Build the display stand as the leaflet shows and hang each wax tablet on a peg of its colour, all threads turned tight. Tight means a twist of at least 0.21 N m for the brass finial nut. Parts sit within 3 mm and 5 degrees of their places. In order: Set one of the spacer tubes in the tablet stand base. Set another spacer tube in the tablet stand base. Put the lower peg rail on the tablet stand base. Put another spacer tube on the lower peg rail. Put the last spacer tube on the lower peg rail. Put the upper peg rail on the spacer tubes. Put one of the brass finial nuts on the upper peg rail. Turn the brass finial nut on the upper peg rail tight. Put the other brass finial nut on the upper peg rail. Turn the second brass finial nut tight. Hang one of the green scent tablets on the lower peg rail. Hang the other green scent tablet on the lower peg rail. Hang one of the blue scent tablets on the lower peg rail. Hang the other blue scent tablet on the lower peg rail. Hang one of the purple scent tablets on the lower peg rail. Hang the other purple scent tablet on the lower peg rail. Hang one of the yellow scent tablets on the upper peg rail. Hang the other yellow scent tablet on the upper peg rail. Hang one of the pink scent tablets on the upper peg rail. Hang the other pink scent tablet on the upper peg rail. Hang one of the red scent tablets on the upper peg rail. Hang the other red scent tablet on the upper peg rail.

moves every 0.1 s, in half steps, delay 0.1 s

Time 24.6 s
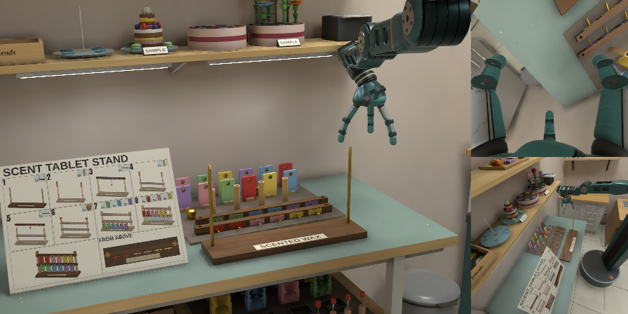C517 R593613669500600500433500574148t500416653i573542653m427542653e586540618

hold
R499506499502508504500t500506500i495497500m505497500e504496501
R497514497503520508500t500512500i490494500m510494500
R493524496505536513500t500511500i490494500m510494500
R486534498506550520500t500509500i491495500m509495500e525512499
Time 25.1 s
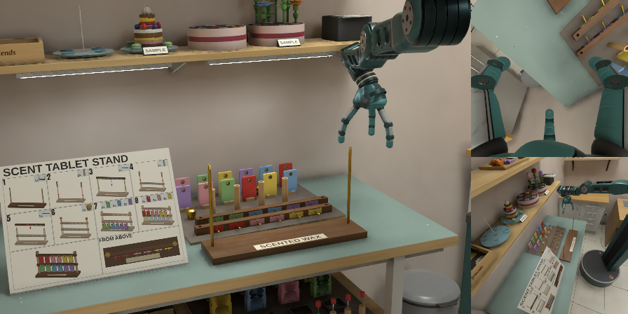C517 R593615669496600502441496581135t500424653i565538653m435538653e587540618

R484532499505548518500t500506500i491495500m509495500e524510495
R487522502503538514500t500505500i491495500m509495500e517518494
R487514502502530510500t500505500i491495500m509495500
R487514499500528508500t500507500i491495500m509495500e508502500
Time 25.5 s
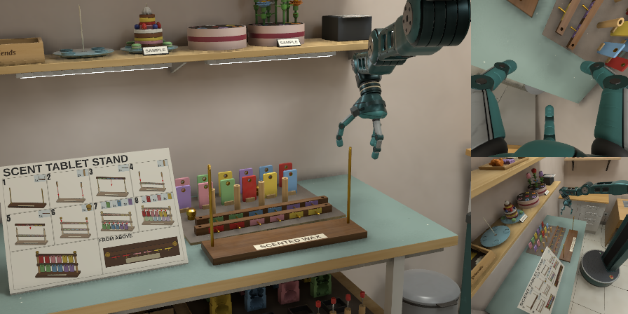C517 R589621669486599508471488595113t500433653i555532653m445532653e592544618

R480516501499540510500t500508500i491495500m510495500e510512493
R470522502498556514500t500508500i490494500m510494500e510514493
R462526506495568514500t500508500i490494500m510494500e508520491
R454524509492576514500t500508500i490494500m510494500e502534489
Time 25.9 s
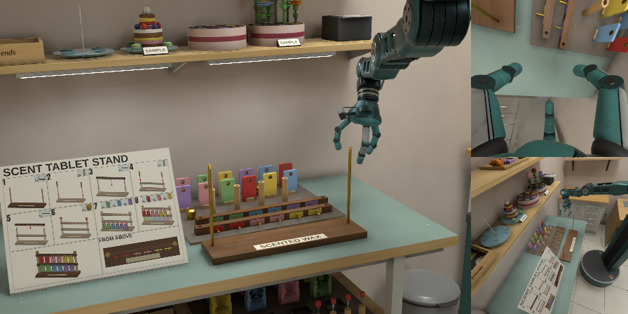C517 R584625670482597513507488599090t500442653i544526653m456525653e594546617

R447522510491578513500t500508500i490494500m510494500e498548485
R444520513489578512500t500508500i489494500m511494500e492550479
R441518516488580510500t500511500i489494500m511494500e488552478
R438514519486580509500t500512500i489493500m511493500e482550475
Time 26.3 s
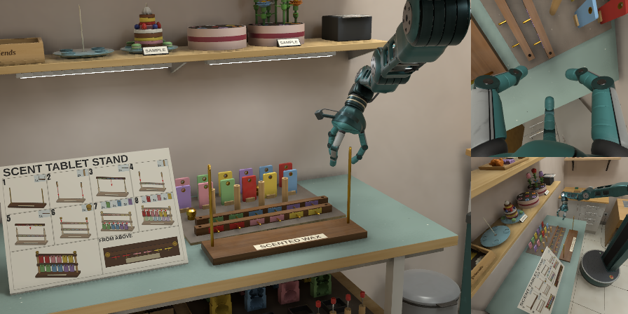C517 R572630672482597516562498579065t500452653i532519653m468519653e593555614

R437512521488580508500t500512500i489494500m511494500
R437512521488580508500t500513499i495497499m506497499
R437510518488580508500t500513499i495497499m504497499
R435510516489580509500t500507499i498499499
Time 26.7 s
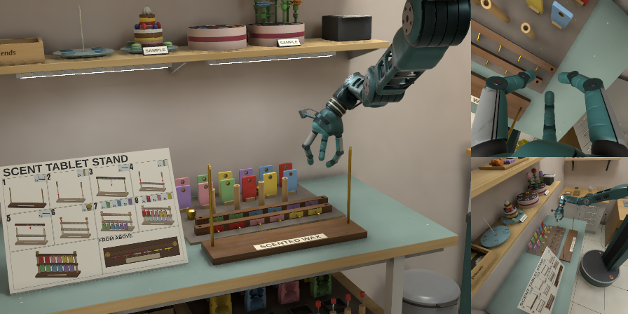C517 R561633676486598515593508536041t500465653i522513653m478513653e588565609

R435510516492580509500t500507497i487492495m513493495
R438510516492580509500t500501500i499500500m501500500
R442512515495580509500t500503501
R447514513498580511500t500501502
